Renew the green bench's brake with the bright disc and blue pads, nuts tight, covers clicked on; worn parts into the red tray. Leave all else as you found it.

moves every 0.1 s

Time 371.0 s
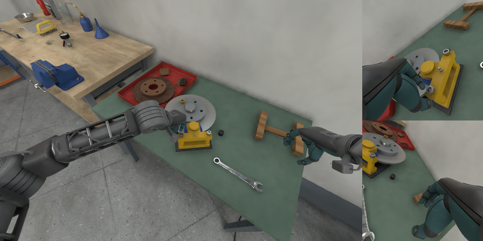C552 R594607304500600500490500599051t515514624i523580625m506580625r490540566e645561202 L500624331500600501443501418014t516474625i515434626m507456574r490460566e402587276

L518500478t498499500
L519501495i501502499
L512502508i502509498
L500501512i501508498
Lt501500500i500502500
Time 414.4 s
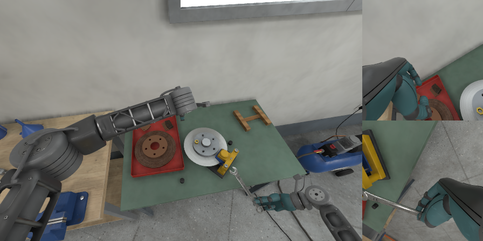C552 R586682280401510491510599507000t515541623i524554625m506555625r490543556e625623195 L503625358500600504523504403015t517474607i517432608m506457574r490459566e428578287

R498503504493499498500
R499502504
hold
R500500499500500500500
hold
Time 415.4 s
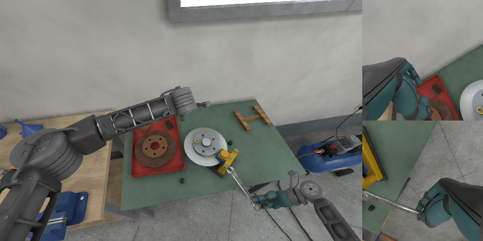C552 R585684282401512489512599501000t515541623i524554625m506555625r490543556e624624200 L503625358500600504523504403015t517474607i517432608m506457574r490459566e428578286

R497502504
R497502504
R497501504
R498500505
R500499505500499501500
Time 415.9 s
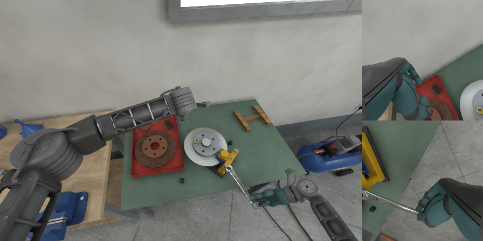C552 R583684285401512489511599501000t515541623i524554625m506555625r490543556e623625202 L503625358500600504523504403015t517474607i517432608m506457574r490459566e428578286

R502499505500497501500
R503500505500496500500
R503500505500497500500
R503500505500497500500
R503499505500496500500
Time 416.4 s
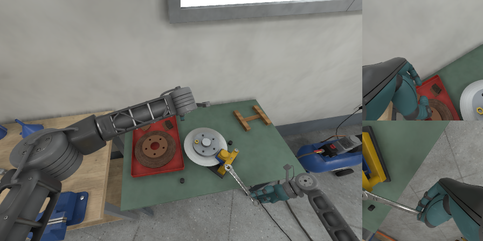C552 R585684287402511483511599501000t515541623i524554625m506555625r490543556e622626207 L503625358500600504523504403015t517474607i517432608m506457574r490459566e428578286

R502499505501497500500
R501500505501498500500
R498501504
R496500504500500500500t505539476i493473484
R495500503
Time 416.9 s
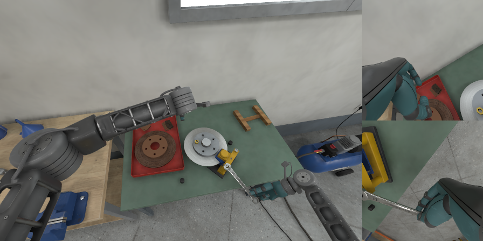C552 R584684289403511480511599502000t515541623i524554625m506555625r490543556e621626211 L503625358500600504523504403015t517474607i517432608m506457574r490459566e428578286

R496500503
hold
R499500501
hold
hold
R496502498501504501500
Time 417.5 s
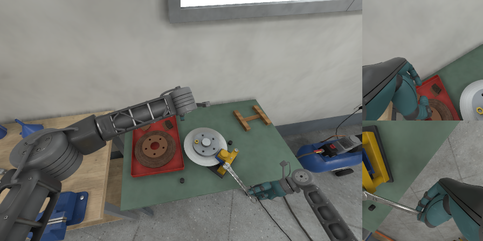C552 R583685289403511481511599502000t514541623i524554625m506555625r490543556e620626211 L503625358500600504523504403015t517474607i517432608m506457574r490459566e428578287

R491505494501508501500
R482504489501514501500
R474502486501520501500
R464501484500524501500
R456501485500527501500
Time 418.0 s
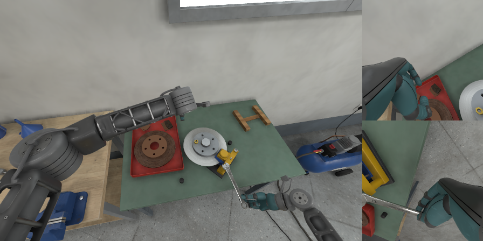C552 R572686284402511515511599499000t514541623i524554625m506555624r490543556e620627193 L503625358500600504523504403015t517474607i517432608m506457574r490459566e428578287

R453500489500530501500
R452500494500530501500
R451500500500529501500
R451499504501529501500
R456498508501527501500
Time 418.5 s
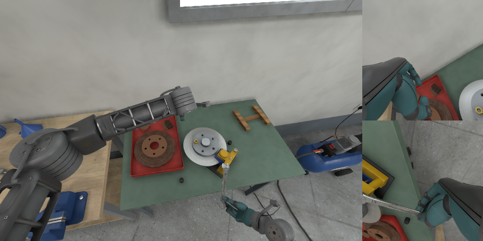C552 R552686284423510563508599494000t514541623i524554625m506555624r490543556e608631171 L504625358500600504523503403015t517474607i517432608m506457574r490459566e428578287

R461498511501523501500
R469498512501517501500
R475498511500512501500
R483498509
R489498507501502500500
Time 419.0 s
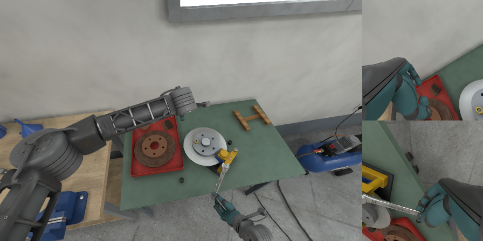C552 R543686287440510579506599492000t514541623i524554625m506555624r490543556e587638164 L504625358500600504523504403015t517474607i517432608m506457574r490459566e428578287

hold
hold
R496499504500498501500
R500499501500497500500
R504500500500496500500
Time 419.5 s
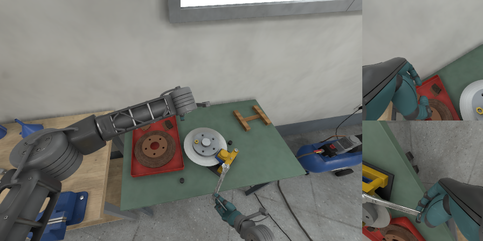C552 R544686286438510578506600492000t515541623i524554625m506555624r490543556e589638164 L503625358500600504523504403015t517474607i517432608m506457574r490459566e428578287

R506500498500496500500
hold
R502500499
hold
hold
hold
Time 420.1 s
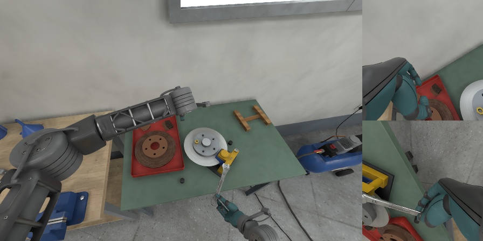C552 R546686286436510576507599492000t514541623i524554625m506555624r490543556e593637165 L503625358500600504523504403015t517474607i517432608m506457574r490459566e428578286

R500500498
R499500496
R499500495
R499500496
R499500496
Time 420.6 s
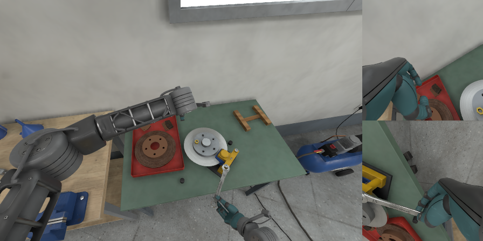C552 R545686284436510576507599492000t514541623i524554625m506555624r490543556e593636163 L503625358500600504523504403015t517474607i517432608m506457574r490459566e428578286

R499500496
R499499497
R500499499
hold
hold
R499496495
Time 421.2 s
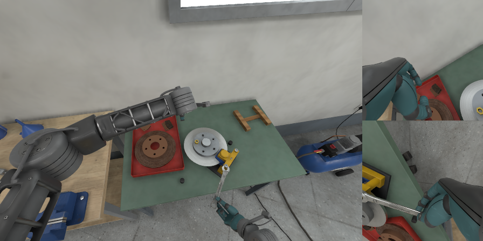C552 R545686283436510576507599492000t514541623i524554625m506555624r490543556e593635162 L503625358500600504523504403015t517474607i517432608m506457574r490459566e428578286

R498492490
R497489488
R498488490
R499492495
hold
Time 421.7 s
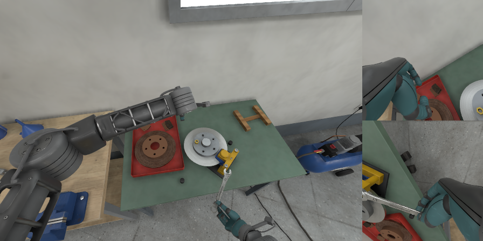C552 R544681278436510576507599492000t514541623i524554625m506554624r490543556e592633157 L503625358500600504523504403015t517474607i517432608m506457574r490459566e428578287

R500499500
hold
hold
hold
R508494499501492500500
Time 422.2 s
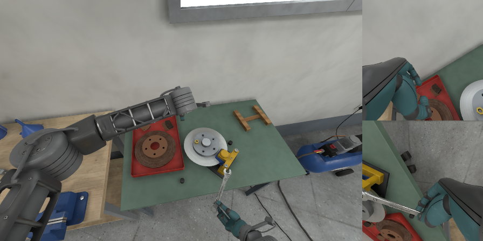C552 R544681278436510576507599492000t514541623i524554625m506554624r490543556e592633157 L503625358500600504523504403015t517474607i517432608m506457574r490459566e428578286

R517487498503483501500
R526481498504476501500
R529479498505472501500
R530476498505471501500
R530476498505471502500e531479526
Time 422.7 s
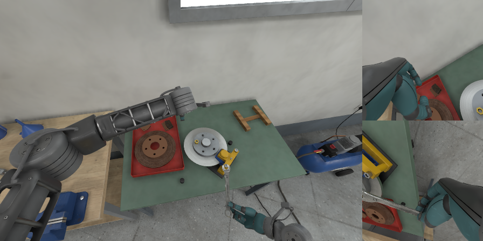C552 R556671275410505543507600501000t514541623i524554625m506554624r490543556e623617170 L503625358500600504523504403015t517474607i517432608m506457574r490459566e428578286

R528476498505470503500e519489526
R526475498504470504500
R527475499504470504500
R527476498504470504500
R526476498503470505500
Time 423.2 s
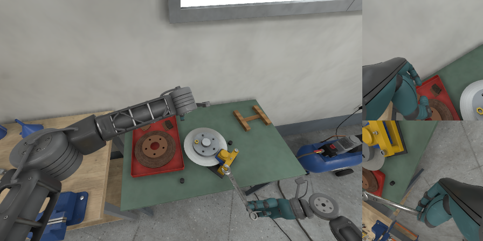C552 R570658272401498488497599510000t514541623i524554625m506554624r490543556e632612186 L503625358500600504523504403015t517474607i517432608m506457574r490459566e428578286

R525477498503471505500
R521481498503475504500
R515486498502481503500
R507493499501489501500
R502498500
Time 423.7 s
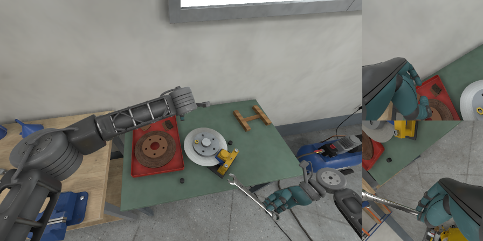C552 R581649270413494450487599511000t514541623i524554625m506554624r490543556e633612201 L503625358500600504523504403015t517474607i517432608m506457574r490459566e428578286

hold
hold
R500500500500500501500
hold
B501497503
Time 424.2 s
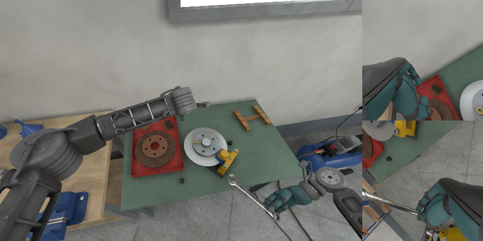C552 R581649270414494450486598511000t514541623i524554625m506554624r490543556e633612201 L503625358500600504523504403015t517474607i517432608m506457574r490459566e428578286

B502489511
B505478523
B508467535
B510456546
B510448554
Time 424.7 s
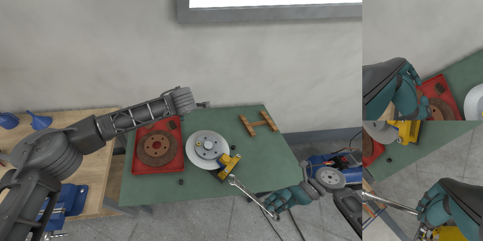C552 R581649269414493450486598511000t514541623i524554625m506554624r490543556e633612201 L503625358500600504523504403015t517474607i517432608m506457574r490459566e428578287

Rt506539476i493473483 B508441560
B506437564
R500500500500501500500 B504435566
B501437564
B497441561
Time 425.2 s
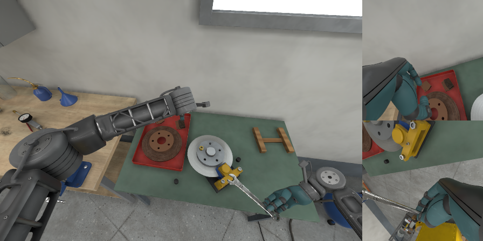C552 R581649270413494450487599511000t515541623i524554625m506554624r490543556e633612201 L503625358500600504522504403015t517474607i517432608m506457574r490459566e428578286

B495447555
R499500499 B494455547
B493465537
B495476526
B497487514
